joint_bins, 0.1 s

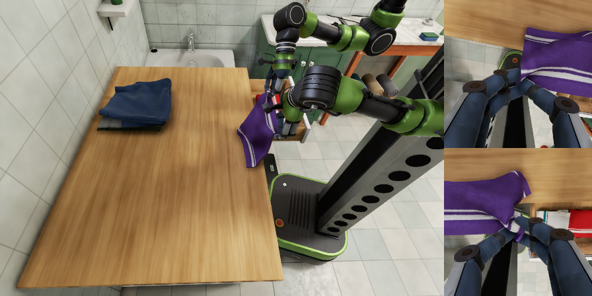R joints -27 -5 114 39 -96 101, 383 6 1050, 12 4 -99, 37 -93 1, 0, tips 0 -10 145, 12 4 146, -12 4 146. L joints 11 -26 131 38 -92 108, 322 199 1050, 3 1 -100, 40 -91 0, 0, tips 0 6 144, 12 -3 146, -12 2 144. Torso joints 833. Base. Camera 380 705 1564, 15 -60 -78, -96 -28 3

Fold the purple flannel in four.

124 123 130 126 131 129 0 128 128 128 128 128 128 128 128 128 129 122 127 128 131 124 0 128 128 128 128 128 128 128 128 128 128 128 128 128
